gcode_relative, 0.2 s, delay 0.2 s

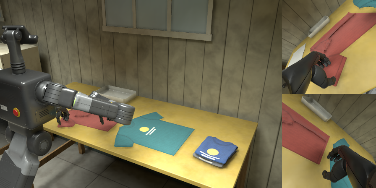R 391 -190 93, 0 0 -100, 100 1 0, 43, tips 15 18 124, 21 76 125, 4 76 125, -13 77 121, -27 79 109. L 329 132 30, 2 0 -100, -100 0 -2, 44, tips 15 -18 124, 21 -76 125, 4 -77 125, -13 -77 121, -28 -79 109. Base. Camera -756 -1165 905, 78 48 -39, 52 -85 -2

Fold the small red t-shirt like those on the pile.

T1 G91 G1 X0.0 Y0.0 Z0.0 A0.0 B0.0 C0.0 S43.2
T2 G91 G1 X0.2 Y-0.2 Z-4.0 A0.0 B0.0 C0.0 S44.0
